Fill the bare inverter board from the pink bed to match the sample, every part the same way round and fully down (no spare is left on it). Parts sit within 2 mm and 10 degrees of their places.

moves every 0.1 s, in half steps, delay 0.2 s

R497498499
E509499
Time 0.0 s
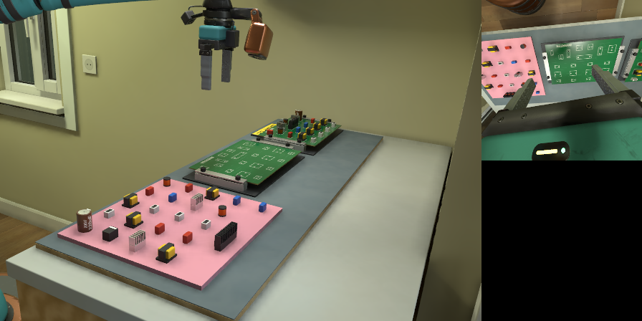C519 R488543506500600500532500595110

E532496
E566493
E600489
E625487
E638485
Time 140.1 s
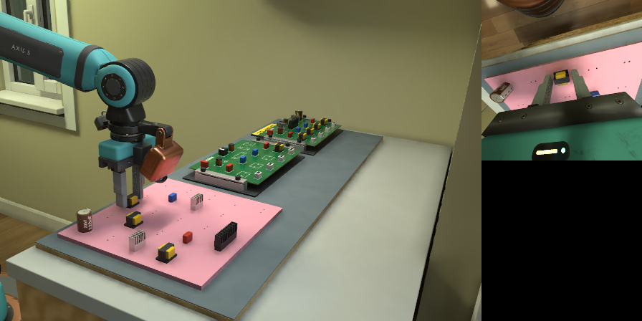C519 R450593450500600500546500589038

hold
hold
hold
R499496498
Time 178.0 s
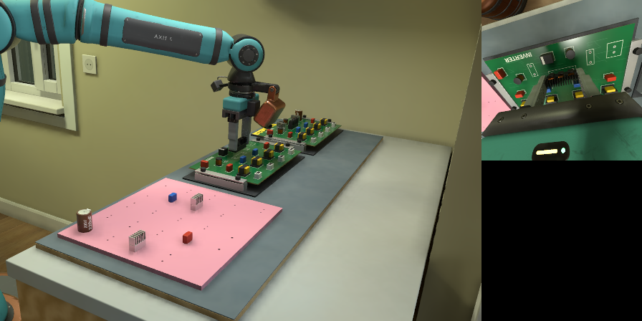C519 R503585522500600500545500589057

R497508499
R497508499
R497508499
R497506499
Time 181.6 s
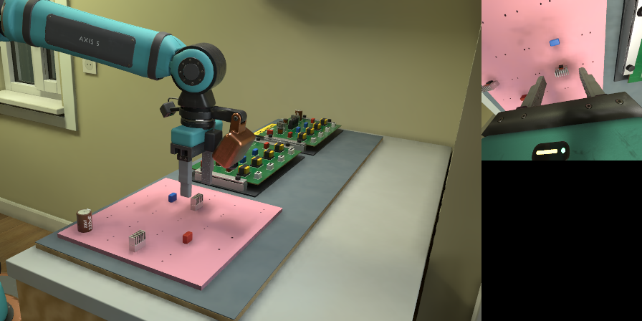C519 R483584451500600500545500589065

hold
hold
hold
R499498503
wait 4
R497508499
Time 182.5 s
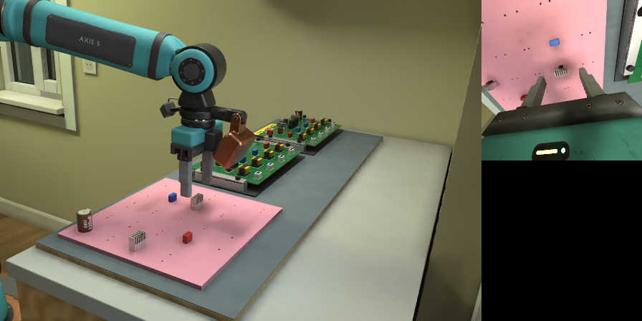C519 R483584451500600500545500589065

R497518499
R497530499
R498536501
R500534500
R498528501
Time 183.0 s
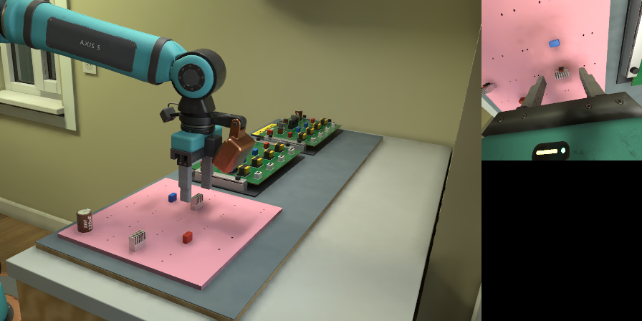C519 R483588451500600500545500589065

R497518499
hold
hold
hold
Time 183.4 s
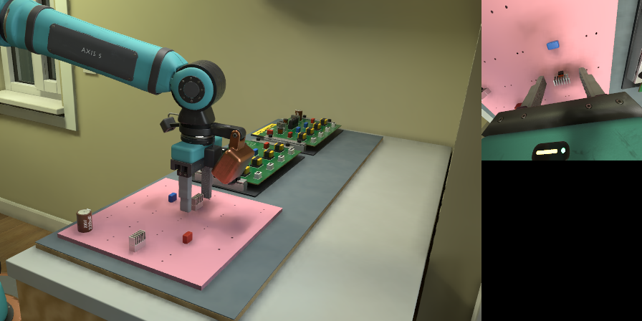C519 R483592451500600500545500589065

R498498501
hold
R498498501500500500460
R498498501500500500460
R498498501500500500460
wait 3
R497498499500500500460
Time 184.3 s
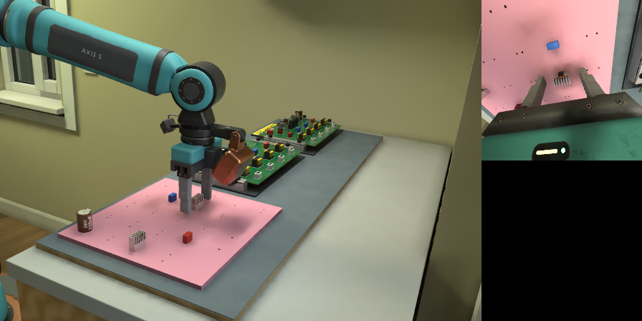C519 R483592451500600500545500589063

R499498498500500500470
hold
hold
R498496501
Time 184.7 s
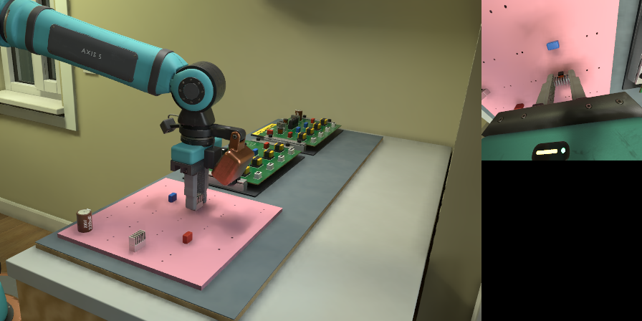C519 R483593451500600500545500589027

R498486501
R499474503
R499450507499496498500
R502432517499492498500
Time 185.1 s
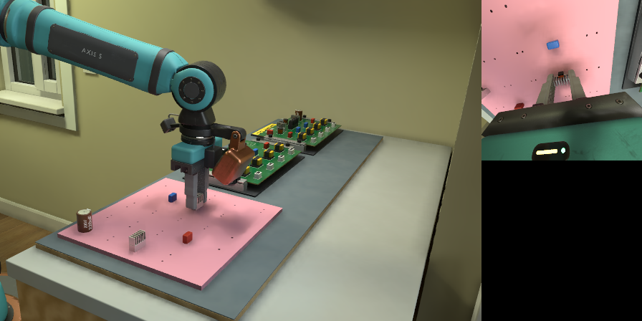C519 R483592451500600500545500589027

R507424541500478500500
R516428570500464500500
R526450600500448500500
R531472623500438500500
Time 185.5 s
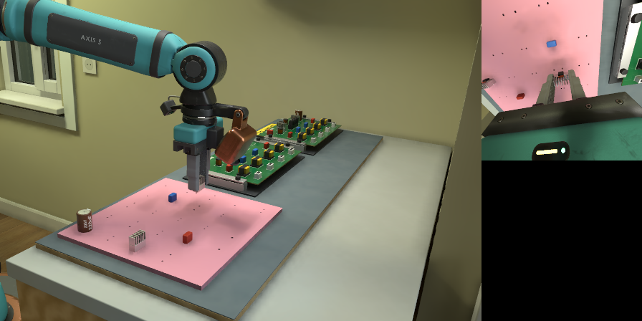C519 R484582454500600500539500592027

R534488638502430499500
R535494644502426500500
R537498645502426500500
R536498645502426500500
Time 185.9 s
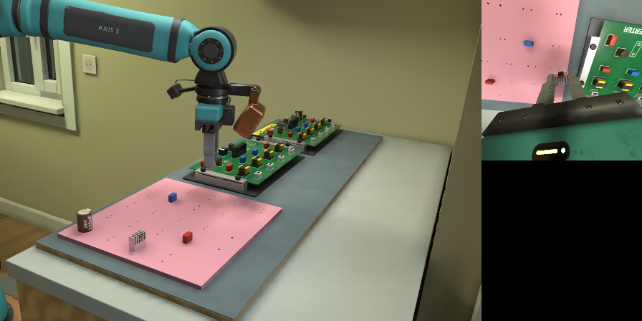C519 R489577473500600499507501600027

R538498646502426500500
R536498645502424500500
R536500646502424501500
R536500644502424501500
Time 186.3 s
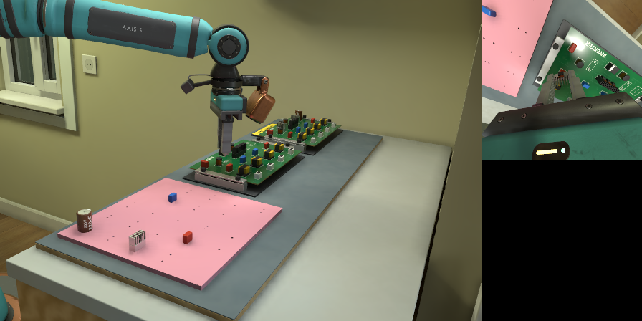C519 R495577495500600499467501594027

R537500645502424501500
R536498643503426499500
R532500632503432500500
R528504615501442499500
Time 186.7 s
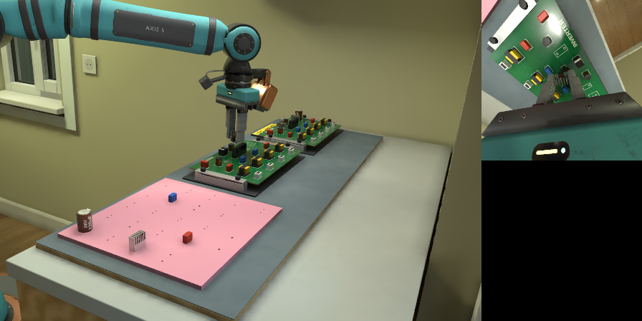C519 R502577521500600499428500569027

R520516583502456499500
R513526552500472500500
R505526525
R500520509
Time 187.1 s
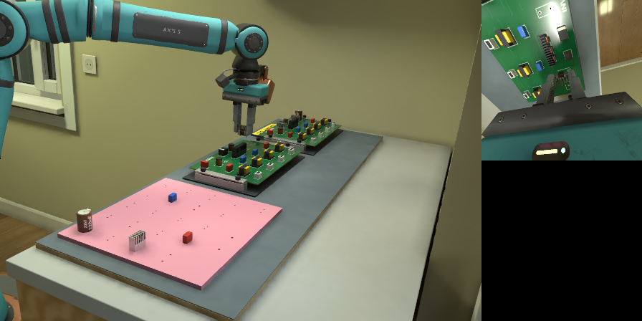C519 R506579536500600500413500549027

R499510503
hold
hold
hold
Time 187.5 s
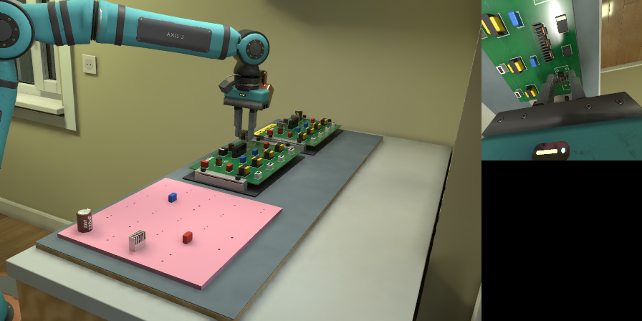C519 R506582538500600500411500545027

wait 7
R496496497
hold
hold
R496502497
R496508497
R496514497
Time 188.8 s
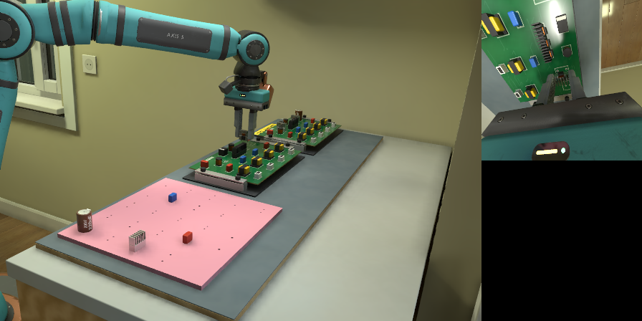C519 R506582538500600500411500545027

R496518497502498499500
R496516497
R496514497
R497510499500500500500
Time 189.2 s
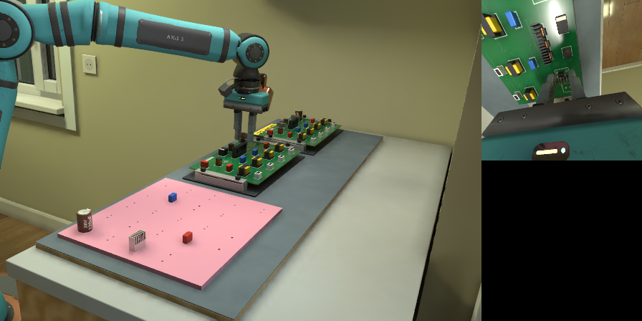C519 R506585537500600500411500545027

R497508499
R497508499
R497508499
hold
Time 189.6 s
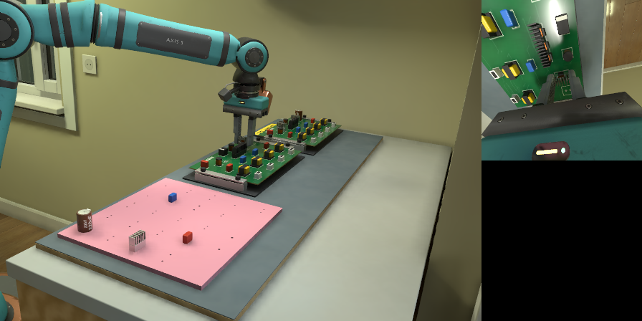C519 R506587537500600500411500545027

hold
hold
hold
R497498499500500500511
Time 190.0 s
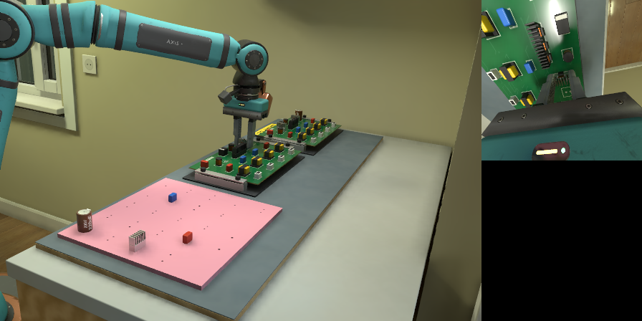C519 R506588537500600500411500545027

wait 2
R499498498
R499492498
R499484498
R496468497
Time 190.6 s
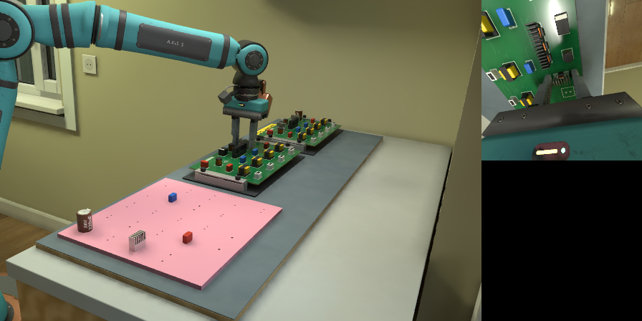C519 R506589537500600500411500545038

R496452497
R493450490500504500500
R489460474500508500500
R480476447500518500500
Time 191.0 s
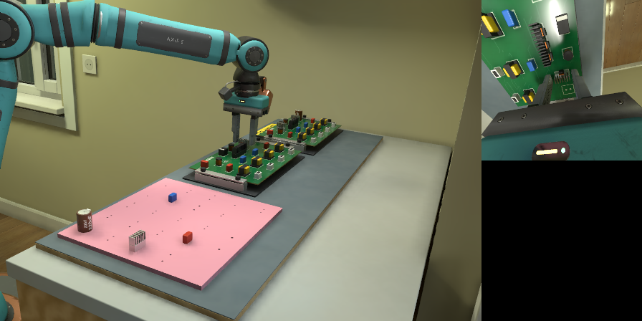C519 R506585537500600500411500545038

R469488415500530500500
R459494388500540500500
R454496369500546500500
R450496360500550500500
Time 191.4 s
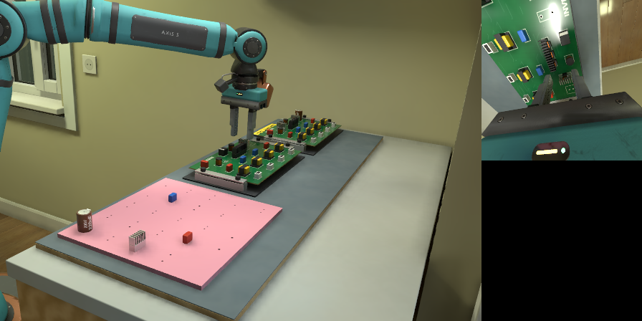C519 R504581531500600500414500552038

R448498355499552498500
R447498354499552499500
R446496354499552499500
R448498353500550500500
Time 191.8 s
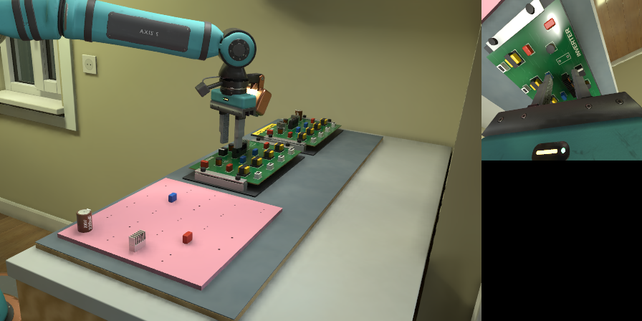C519 R497580510500600501431499572038

R448498354499550502500
R450498354499552502500
R448498355497552501500
R447496354498552499500
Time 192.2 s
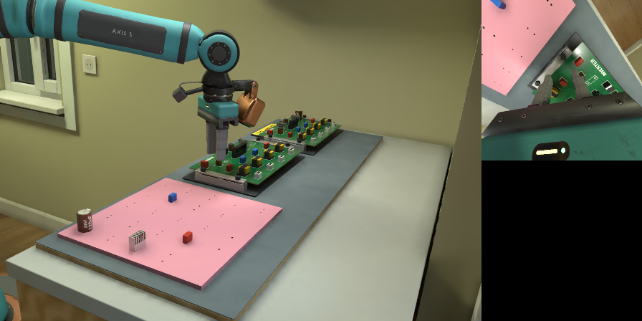C519 R489580487500600501453499588038

R446496353498552499500
R448496352498552499500
R449498353498552502500
R449498354498550502500
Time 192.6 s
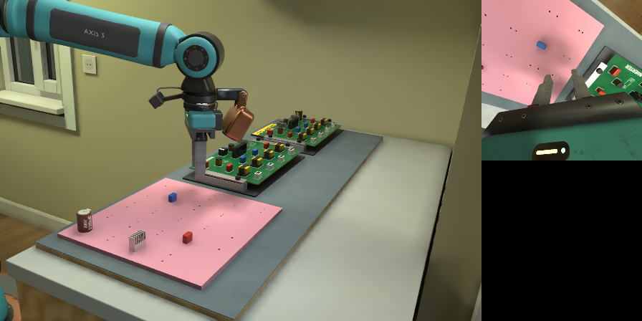C519 R481580465500600501480499598038

R449498355498550502500
R449498355498550500500
R449500354498552500500
R451506360498550500500
